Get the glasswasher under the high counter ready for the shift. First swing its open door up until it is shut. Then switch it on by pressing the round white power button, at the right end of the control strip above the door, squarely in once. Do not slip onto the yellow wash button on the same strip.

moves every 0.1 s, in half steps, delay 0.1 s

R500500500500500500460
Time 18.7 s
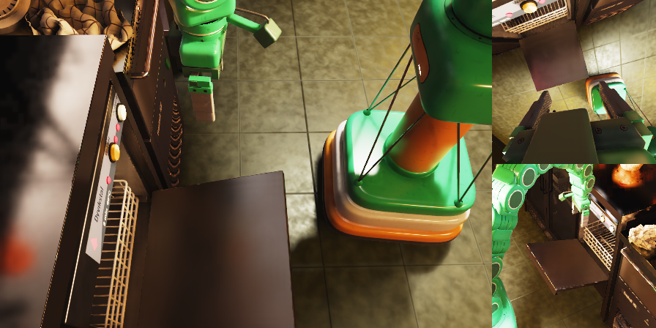C560 R485619353500600500509500600094e533507374

R505508497501500502460
R511516495498500505460
R523532492495498509460
R533548485495498513460
R543562478492496517460
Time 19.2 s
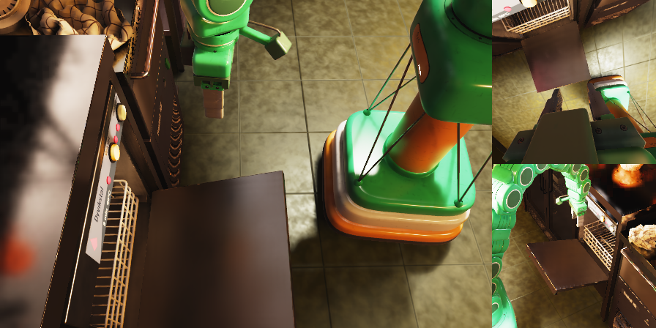C560 R489626351494600498508503600036e537509371

R553576475492496521464
R556580474491496524500
R557582471491496524500
R560584472491496522500
R560584472493496523500
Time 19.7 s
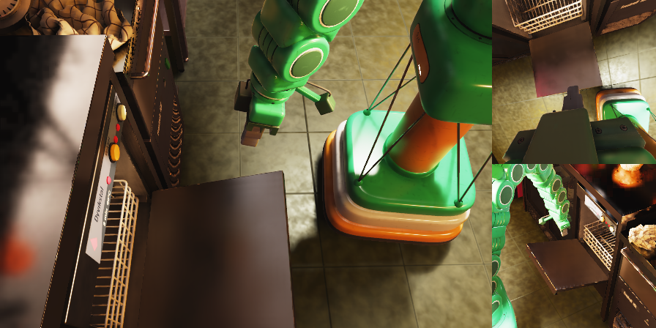C560 R504648344474596490503511599000e546520362

R560584472495496522500
R559584470494496520500
R563586475496496520500
R561586474497498521500
R561586474499498521500
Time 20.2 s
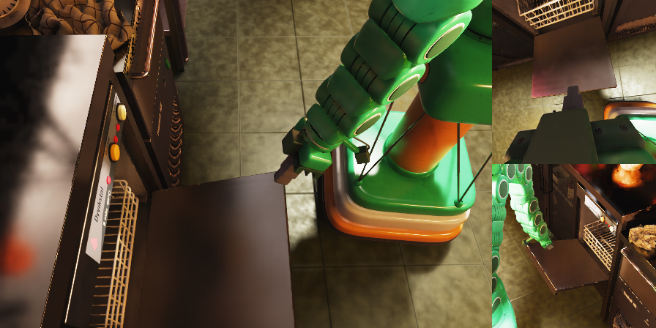C560 R520671337456588485497515599000e557543341

R560586472500500520500
R559582475501500522500
R556580478503500521500e571618420
R550576479503500521500e567614431
R543576480503502521500e571614436
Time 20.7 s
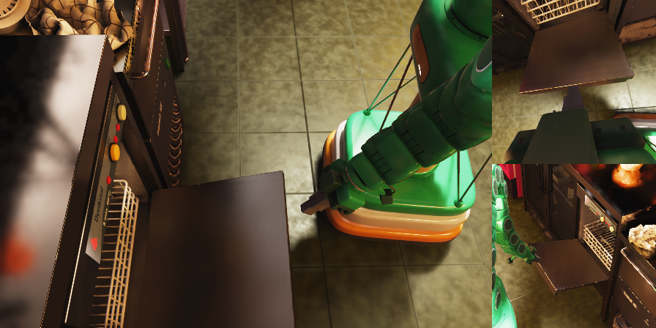C560 R534692331439578487494512599000e576574318

R540576481503502521500e576616440
R535574479504502518500e573612448
R527572476503502521500
R520574482503504521500
R511574481505504520500
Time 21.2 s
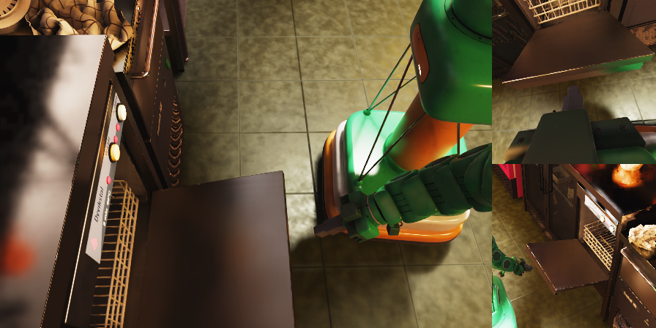C560 R542712326425565491495507600000e595605304

R501574479505502520500
R486574480503502521500
R473570484504504522500
R458560486503504521500
R449548491504502518500
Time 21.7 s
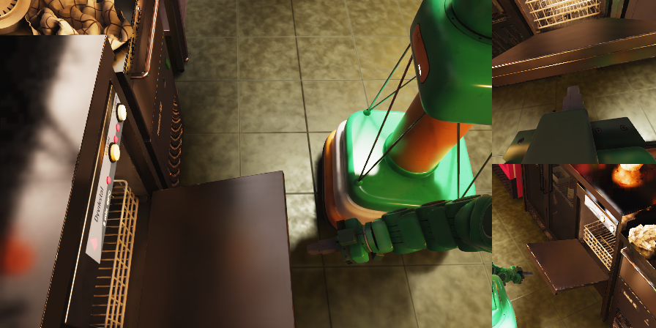C560 R536730322412548497497501600000e601634301

R448536493502500510500
R448530493500500504500
R454522495
R463516495
R477510498
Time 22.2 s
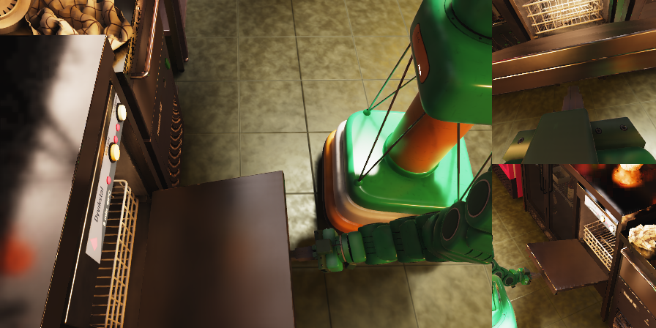C560 R524737321410543498498500600000e591643303

hold
hold
R497488499
R493474499
R489468501
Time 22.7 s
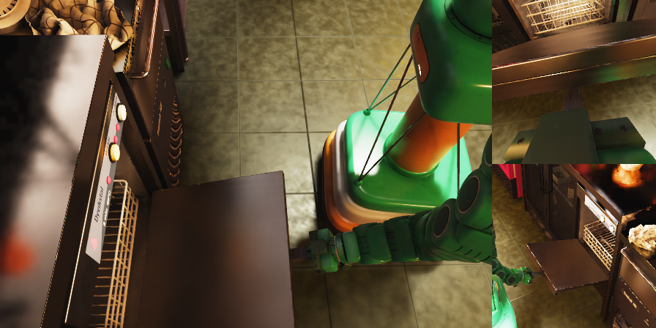C560 R522735321410543498498500600000e589640304

R489464501499500503500
R487456500500500504500
R484448499500500504500
R478434499500500509500
R469422499499500512500
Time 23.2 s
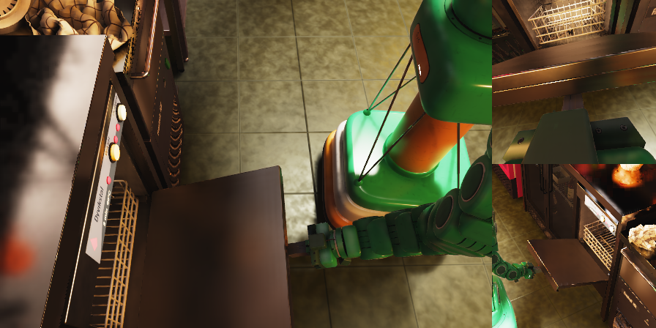C560 R519723321409540497497500600000e586630303

R458412500499502512500
R449406500500502513500
R440410499500500513500
R433412498501500515500
R426416497501500515500
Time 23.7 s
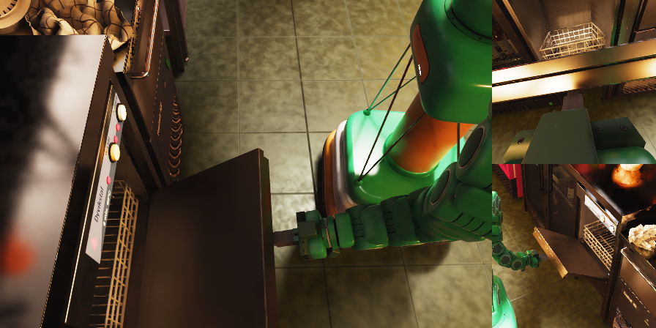C560 R506700320405530497497500600000e575613306

R421422497500500513500
R417428497498502514500
R412434497498502514500
R409440499500500513500
R404446499500500513500
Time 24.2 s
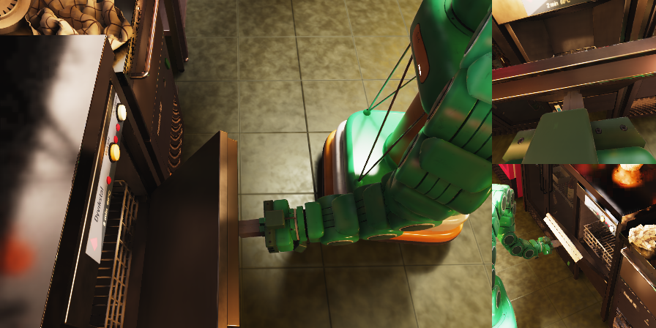C560 R485682320402519498498500600000e559602313

R402454499500500513500
R402460499500500513500
R407468499500500513500
R413472499499498512500
R429482500500498509500
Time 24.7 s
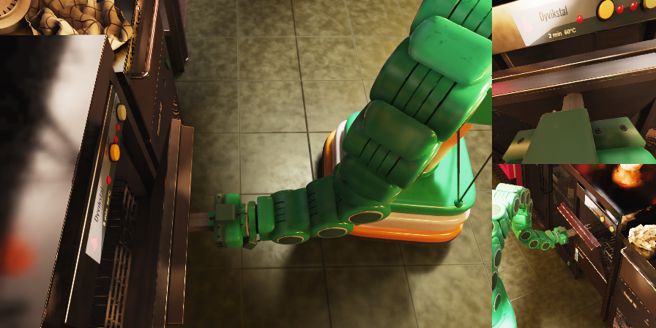C560 R460673319400507497497500600000e542601321

R445488500501500506500
R458492500501500506500
R466494498500500504500
R473496499500500504500
R478496499
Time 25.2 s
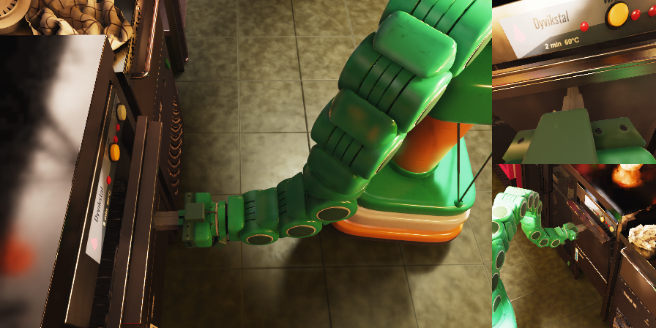C560 R448671319400502498498500600000e535604324

R480496500499500503500
R479496499
R480498500501500502500
R484498499501500502500
R491498500
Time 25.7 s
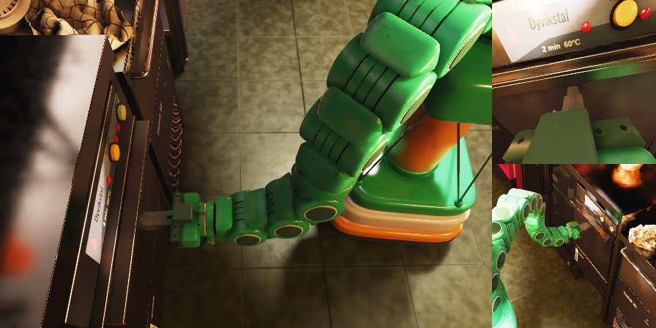C560 R443670319400500498498500600000e532605326

hold
hold
hold
R512498501
R525496506
R537490518
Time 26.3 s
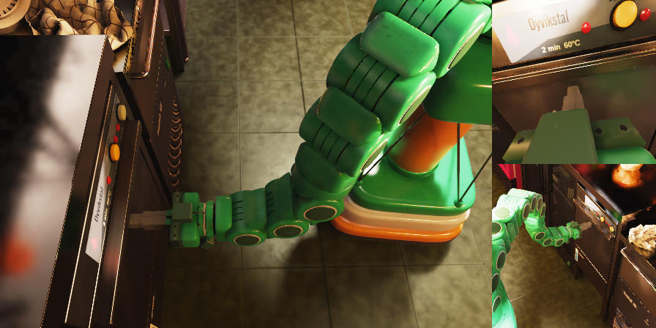C560 R446670319400500497497500600000e533604325

R544480532
R545470549
R540458565
R530454579
R520448579
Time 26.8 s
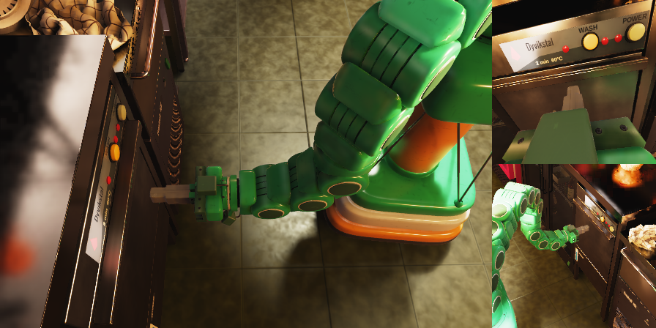C560 R456660333400500497497500600000e536593331

R510448582
R503448582
R493446583
R486452579
R474456567
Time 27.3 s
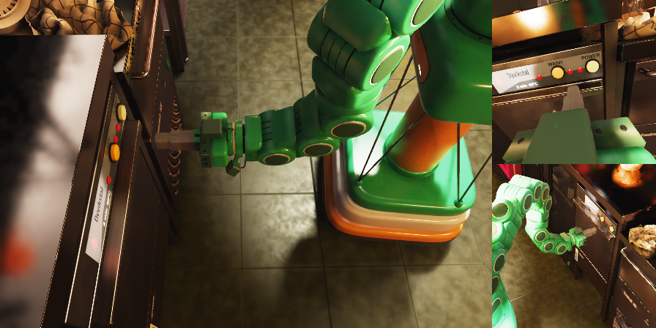C560 R456647355400501497497500600000e532579347

R469466552
R471482531
R476492514
R486496504
hold
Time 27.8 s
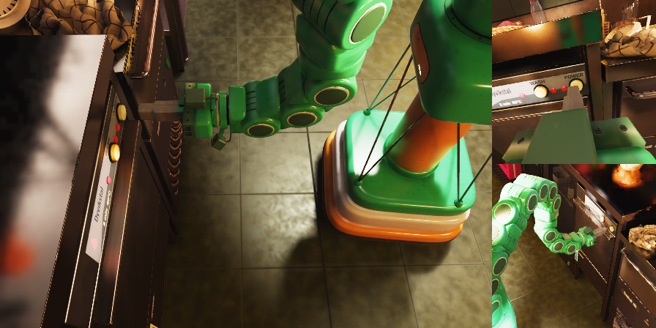C560 R450642362400500497497500600000e527575355

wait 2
R496500502
R493504503
R492506502
R492504502
R490504502
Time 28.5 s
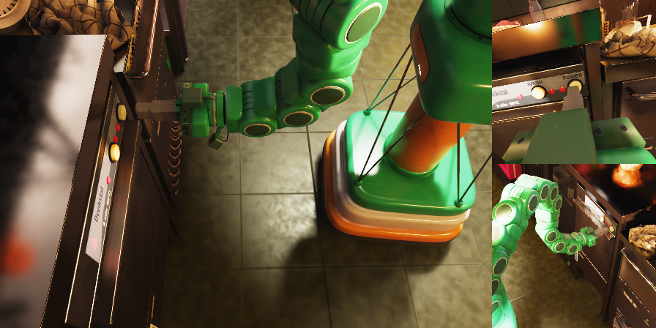C560 R448643363400500497497500600000e526576356

R489504501
R489502501
R490502502
R490502502
R489502501
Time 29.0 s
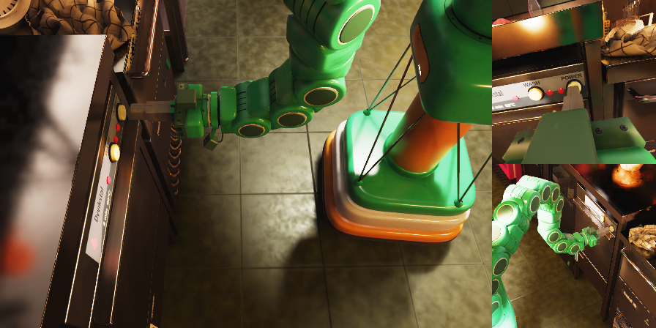C560 R445644363400500497497500600000e524577357

R488500499
R489500501
R491500500
R491500500500500500500
R491500500
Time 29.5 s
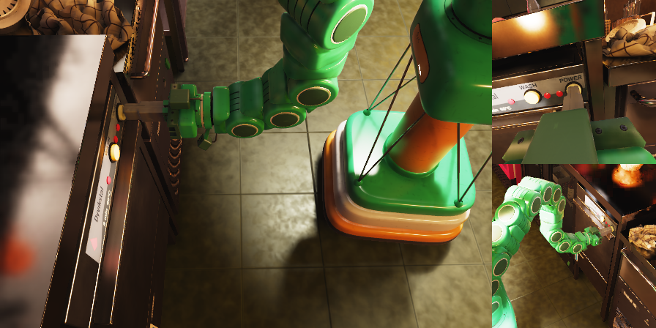C560 R442644363400500497497500600000e523577357

R491500500
R500500500
hold
hold
hold
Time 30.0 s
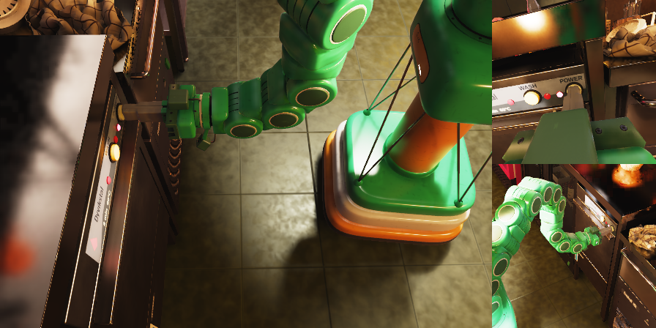C560 R442644363400500498498500600000e523577357

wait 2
R519500502500500500540
R543500502500500500540
R563500502500500500540
R572500502500500500540
R575502500500500500540e539504475
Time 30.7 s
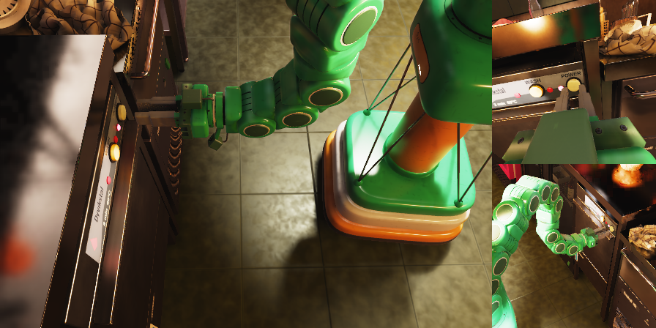C560 R452644363400500497497500600035e528576355

R571500500500500500540e547510458
R554498501499502503538e547512454
R536500501e539514460
R520500500e524508476
R507500501500500500500e509502491
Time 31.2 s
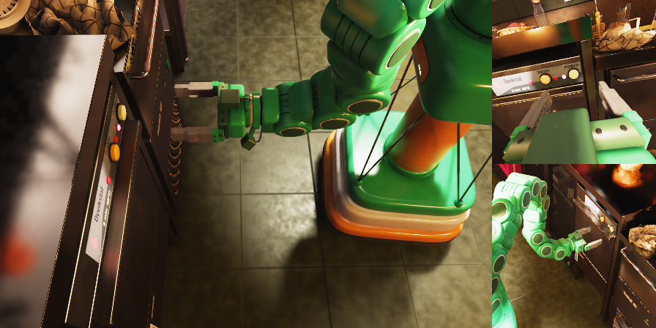C560 R467644363400500497497500600094e538579346

hold
hold
hold
hold
hold
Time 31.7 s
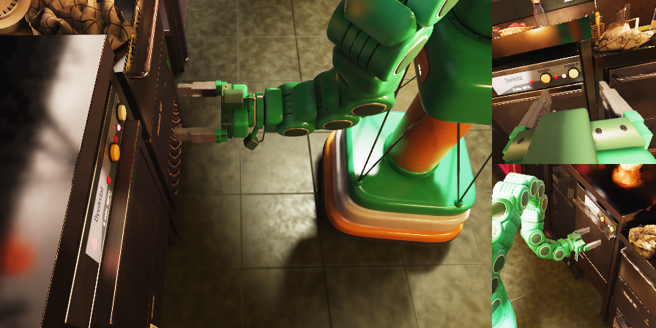C560 R467644364400500497497500600094e539579345

hold
hold
hold
hold
hold
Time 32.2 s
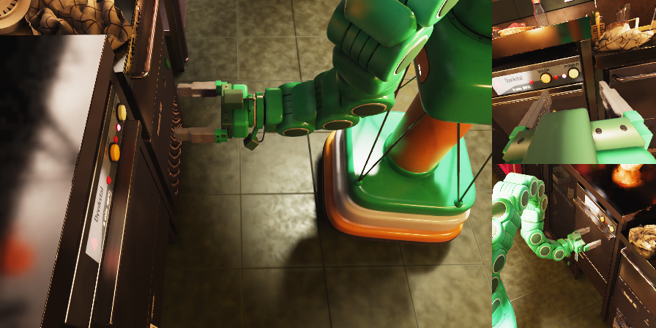C560 R467644364400500497497500600094e539579345

done
